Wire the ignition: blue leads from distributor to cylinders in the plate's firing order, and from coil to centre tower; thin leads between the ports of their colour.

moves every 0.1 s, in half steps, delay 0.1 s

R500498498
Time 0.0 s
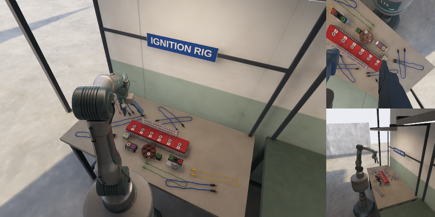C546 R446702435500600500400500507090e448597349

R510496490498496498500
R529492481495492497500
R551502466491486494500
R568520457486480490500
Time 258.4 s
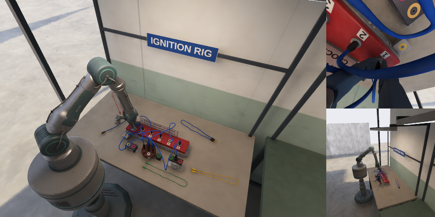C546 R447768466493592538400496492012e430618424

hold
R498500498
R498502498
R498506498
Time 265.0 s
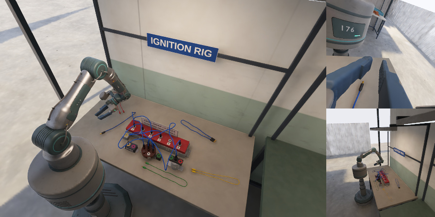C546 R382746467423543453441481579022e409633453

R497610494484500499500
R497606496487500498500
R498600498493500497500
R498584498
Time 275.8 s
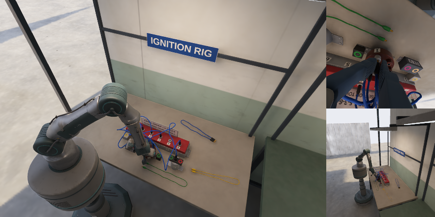C546 R477772410503591542405490529011e451621381

hold
R500502500
R498502500
hold
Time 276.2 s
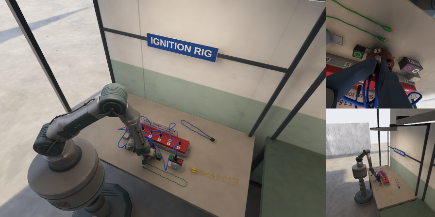C546 R477772410503591542405490529012e451622380

hold
hold
R498506498
R498512500
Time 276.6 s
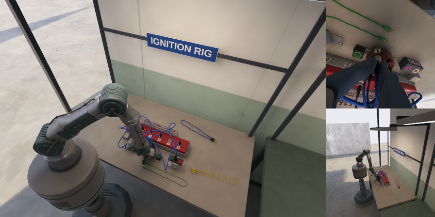C546 R477772410503591542405490529012e451622381

R498518500
R496520501
R496526501
R496528503
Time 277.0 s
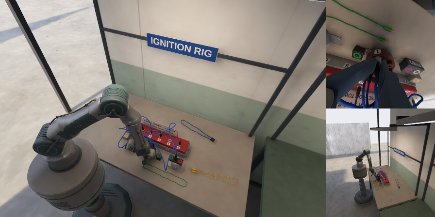C546 R477774410504591542405490529012e452624381

R496524503
hold
hold
hold
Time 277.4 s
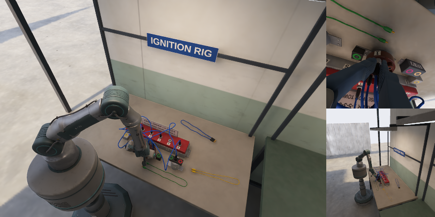C546 R477775410505590543405491529012e453625380

R496514503
R496506501
R498500498
R498494498
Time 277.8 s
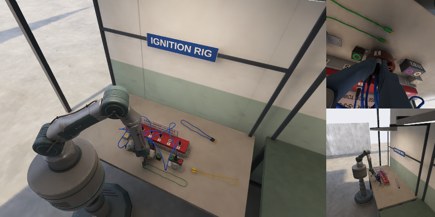C546 R477775410504590542405491529012e453625380

hold
hold
R498496498
R498498498500500502510
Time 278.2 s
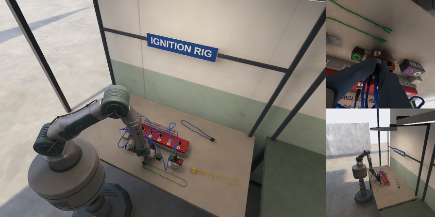C546 R477775410503591541405490529012e453624381

R498498498500500502508
hold
hold
R500496498
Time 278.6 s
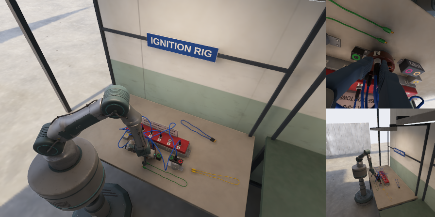C546 R477775410503591541405489529020e453624381

R498490498
R495480497
R495468495
R495456493
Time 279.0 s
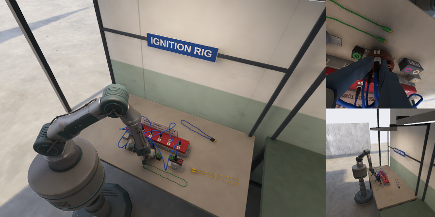C546 R477773409503591541405489529020e452623381

R495442495
R497428496498500498500
R497412496493496497500
R495402497489492496500
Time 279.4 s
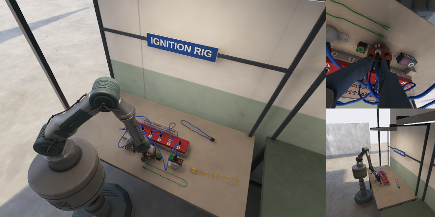C546 R476760409503591540405490529020e444613380

R497396496483488495500
R497398496479486496500
R499404496477486494500
R499416494479488496500
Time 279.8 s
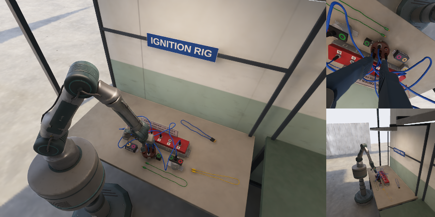C546 R476739408504596529402497522020e427598382

R499448494487492498500
hold
R500498498
R498498498500500500500
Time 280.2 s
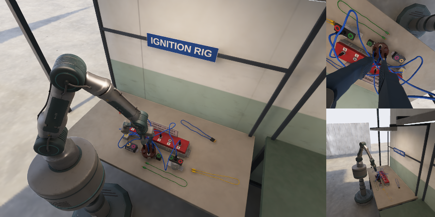C546 R476731407504598521402500517020e417592383

R496498499
hold
hold
hold
B500498500
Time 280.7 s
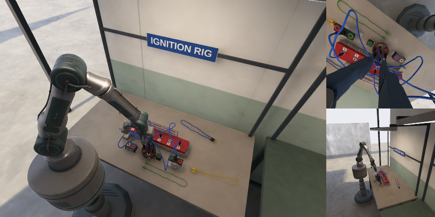C546 R476731408504598521402500517020e417592383

B498492500
B496483500
B494473500
B492464499
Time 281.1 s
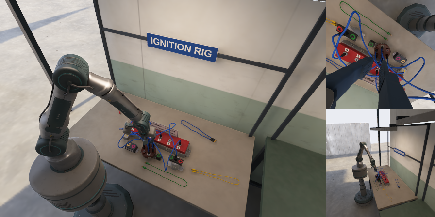C546 R480731406505598521402501517020e421592382

B490456499
B488449500
B486443500
B485437499
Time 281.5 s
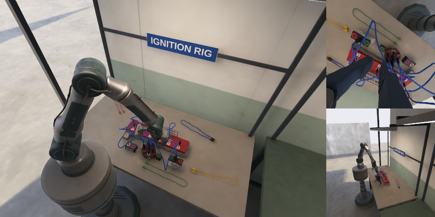C546 R499731400504598521402501518020e438592377

B485433499
B484430499
B483429500
B483429500
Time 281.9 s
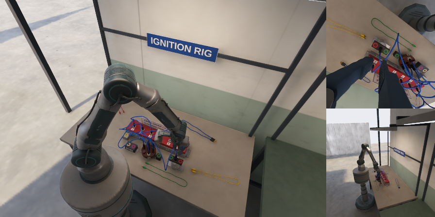C546 R526731392504598521402500518020e464592368

B484430499
B485432499
B485435499
B486440500
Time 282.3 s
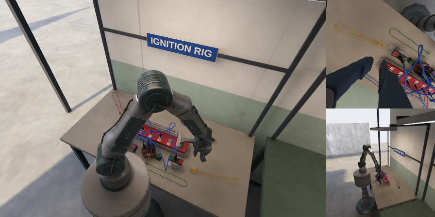C546 R554731382504598521402500518020e492592359

B487446500
B489453500
B491461499
B493469499
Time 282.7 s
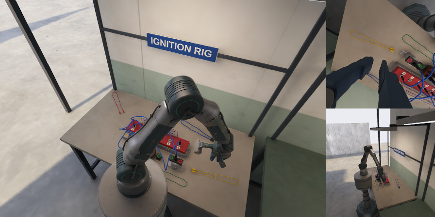C546 R576731376504598521402500518020e514592352

B495478500
B497488500
hold
hold
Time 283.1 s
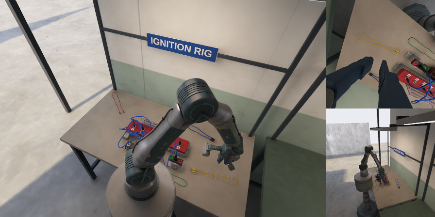C546 R583731373504598521402500518020e524592349

hold
hold
hold
hold
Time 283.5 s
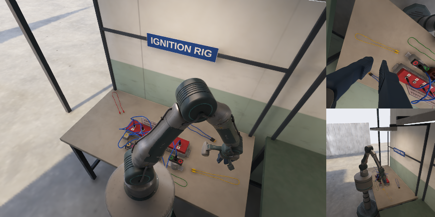C546 R583731373504598521402500518020e524592349

hold
R499482508489494498500
R504470522479486494500
R507486541470480491500
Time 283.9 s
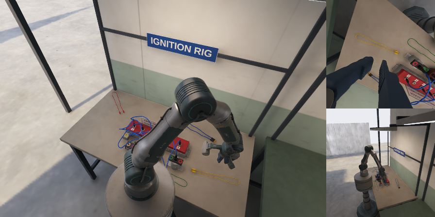C546 R584729374505598517401502515020e524591349

R510516555468480492500
R515534562468480490500
R517536562468480490500
R513534561468480490500
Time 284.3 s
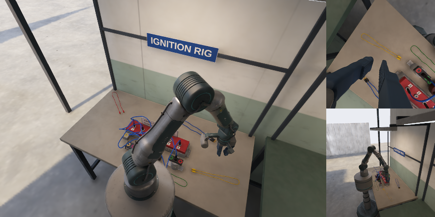C546 R586732386510599495401510499020e524594361

R513534561468480492500
R513534561468480492500
R515534560468478490500
R515532562468478490500
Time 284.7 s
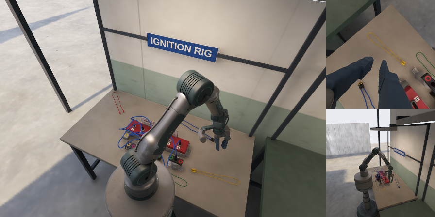C546 R590740399518595474403514482020e529603378

R513532563468480490500
R513532563468480490500
R515534562468480490500
R515532562470478491500
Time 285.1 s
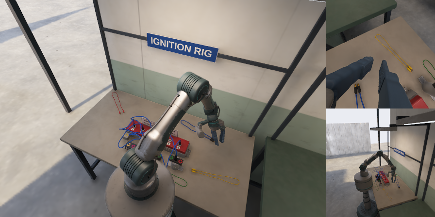C546 R593747412530585456408514464020e531617396

R515532562470478491500
R515530562468480490500
R515532562468480490500
R516532564468478490500
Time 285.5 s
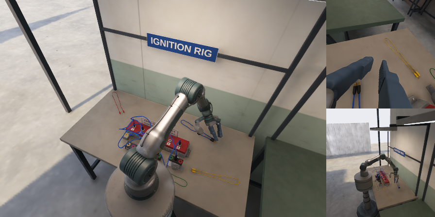C546 R597754426542571443414509449020e531635411

R515530562468478490500
R513528559470480491500
R511524551476482492500
R508512531485488495500
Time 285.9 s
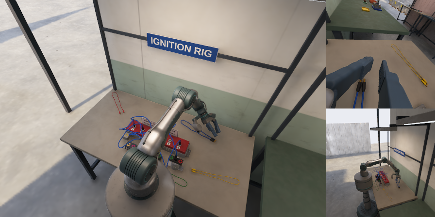C546 R600761439554554436423501436020e529657423

hold
hold
hold
R486514515498498498500
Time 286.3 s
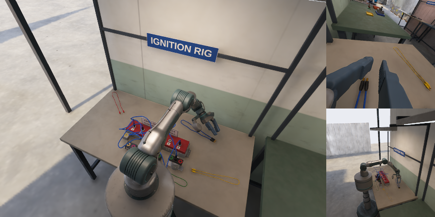C546 R601762442557550435425499433020e528664425

R473532533493496497500
R462546549489492496500
R459550554487492496500
R458550550487492496500
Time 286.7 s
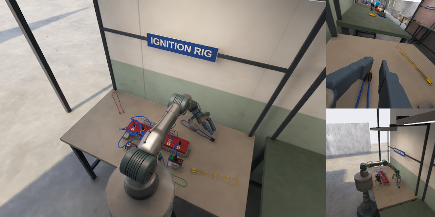C546 R596769450560546435428497431020e524674429

R461544546487492496500
R468536538489492496500
R475528531493494497500
R485516517495496497500
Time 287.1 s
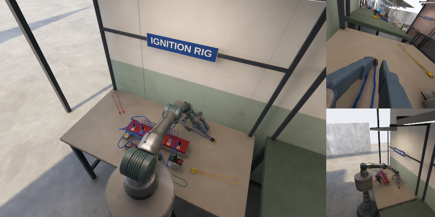C546 R589779459564539434431492428020e516696431

hold
hold
hold
hold
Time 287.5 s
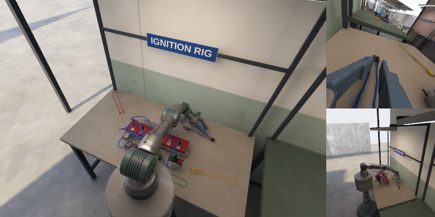C546 R588780461565537434432492428020e514704431

hold
R497494494
hold
R497494494
hold
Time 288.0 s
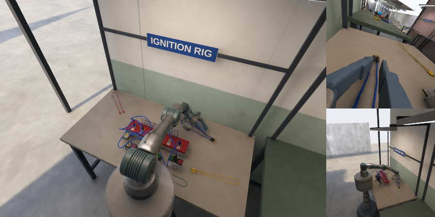C546 R588780461565537434432492427020e514703431

hold
R508508499
R516518501
R518524497500500502500
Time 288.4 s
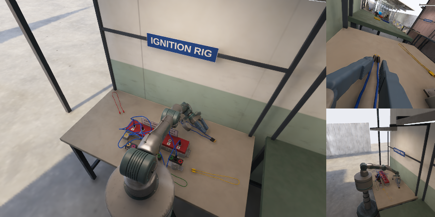C546 R589781461565537434431492428020e514705430

R509510492
hold
hold
hold
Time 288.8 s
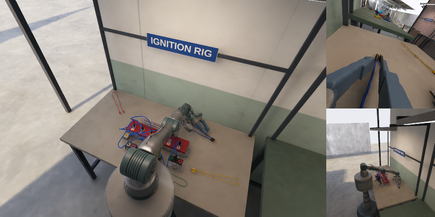C546 R591784461565538434432491428020e513720425

hold
hold
R499498496502492498500
R501502496502486498500
R501500496502482500500
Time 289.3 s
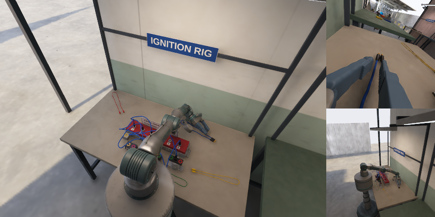C546 R592785462568537437434492425020e514716427

R501508496500480500500
R502508500500480500500
R500514500500488500500
R500516498
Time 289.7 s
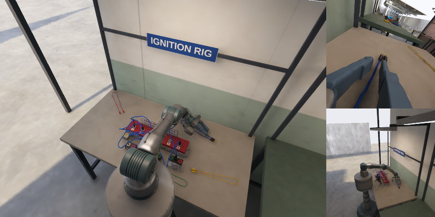C546 R593787462576537446445492417020e515700431

R498516498
R497510496
hold
R497498496
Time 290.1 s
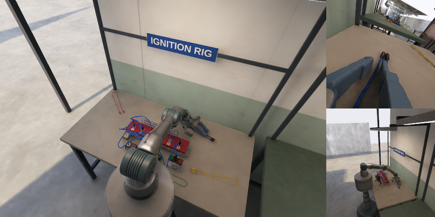C546 R593790462576537447445492417020e514704430

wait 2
R508498488500502500500
R517498481500506500500
R524496473500508500500
R524496473500508500500
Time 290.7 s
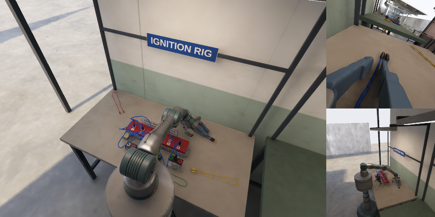C546 R594790461575537445444493418020e515705430

R524496473500508500500
R522496474500508500500
R524496473500508500500
R522496476500508500500
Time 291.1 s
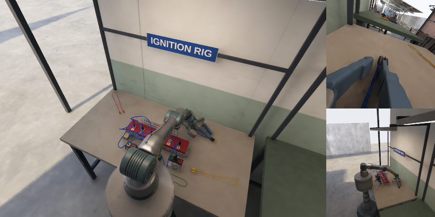C546 R599790456572537441439493421020e519707427

R522496476500508500500
R520496476498506498500
R511496484500504498500
R503498491
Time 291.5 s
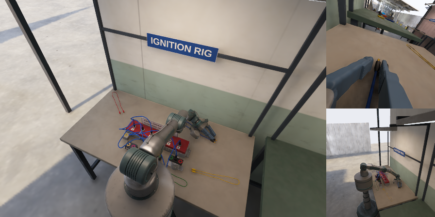C546 R605790452568537437435492425020e522711424

R499498494
hold
hold
R497498494498496500500
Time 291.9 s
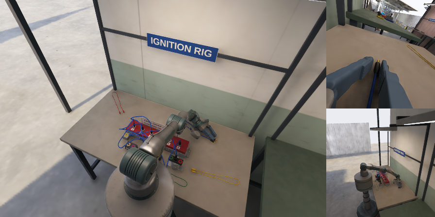C546 R605790451568537437434493425020e522712424

R497498492498492500480
hold
hold
hold
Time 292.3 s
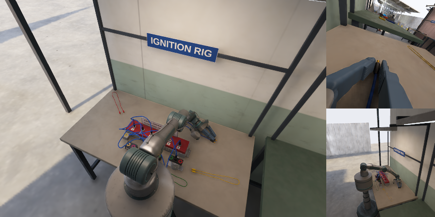C546 R605790451570537439437492423013e523708425

hold
hold
R493472497502500502500
R490444500505500503500
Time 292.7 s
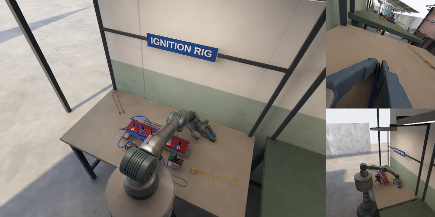C546 R605790451570537439437492423012e523708425

R479418508512502510500
R463414511517504517500
R452414517524506522500
R447418520527510526500
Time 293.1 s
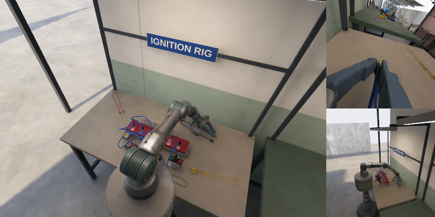C546 R602778452568545442437494422011e524683429

R443420524527512526500
R443420524529512525500
R441420525529514525500
R443420522529516525500
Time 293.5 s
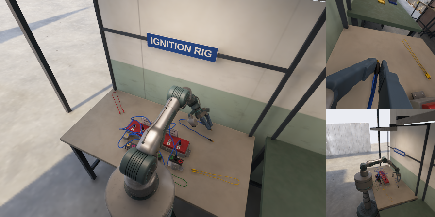C546 R591762457554566448433497426011e521656427

R443420522527518524500
R443418524527520524500
R441416525526522522500
R441416525526522522500
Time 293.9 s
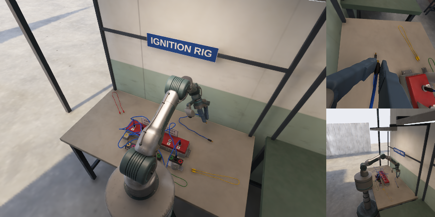C546 R579746461537583458425499434011e519637421

R441416525526524520500
R441416525524526520500
R441416525524526518500
R441416525524528518500
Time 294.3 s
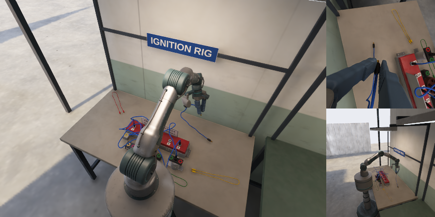C546 R568730466518593469415499447011e516623413

R441414525521528516500
R441412525521530516500
R442412527521532515500
R443414524519532515500
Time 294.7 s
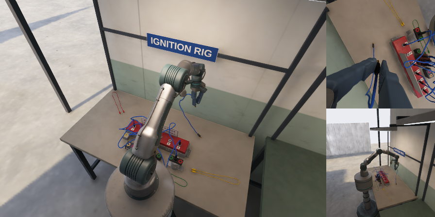C546 R556713472503598482407496465011e512613406

R443414524517532513500
R443414524517532513500
R445414522516534511500
R446422518516534509500
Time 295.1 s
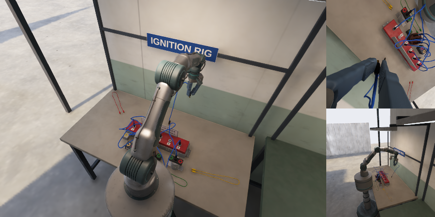C546 R545696477491599495401490487011e507605400

R450454505514536508500
R454494490513536506500
R460536471513536506500
R464562458511536504500
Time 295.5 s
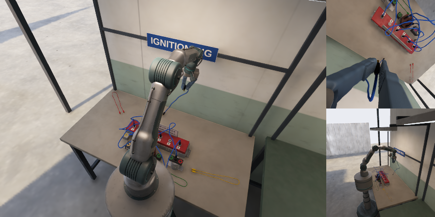C546 R535687479486599508402485511011e502598392

R467576451511538504500
R467578451511538502500
R467578451508536501500
R465576451508536499500
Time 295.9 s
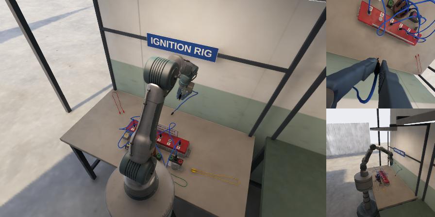C546 R528702470487597520408480535012e498592384

R465576451506538499500
R466578449506538497500
R468578449505538495500
R468576449505536495500
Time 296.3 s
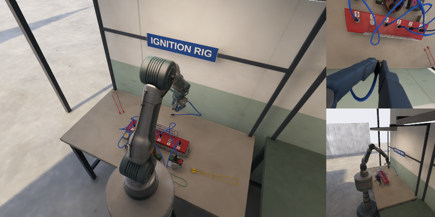C546 R522718460494596527421479558012e496590382

R471570452505534493500
R474562458503530493500
R483536475501518496500
R494512489
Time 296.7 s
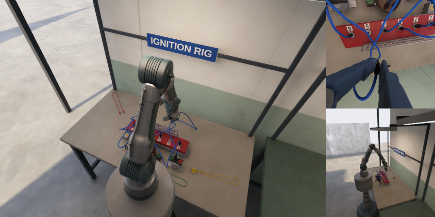C546 R516734451505595530437480575012e494592385

hold
hold
hold
hold
